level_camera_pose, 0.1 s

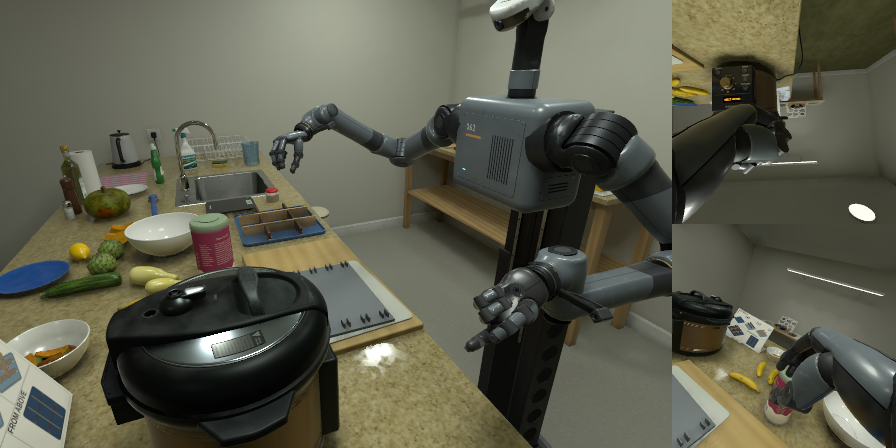R -157 277 1124, -11 84 -53, -70 -44 -56, 27, tips 17 25 124, 25 68 125, 6 68 125, -13 40 67. L 217 312 418, -48 -51 -72, 75 -67 -3, 0, tips 35 -77 94, 29 -107 123, 6 -40 65, -13 -38 59. Base. Camera 598, -1 39 92, 100 2 0
R461569531489584447430456444027t500500500i500500500m500500500r500500500 L554578355452449428575433497000t500500500i500500500m500500500r500500500 B500500500

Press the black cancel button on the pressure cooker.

Rr500500499 L551589354460476412587459472000i500496497r500501500
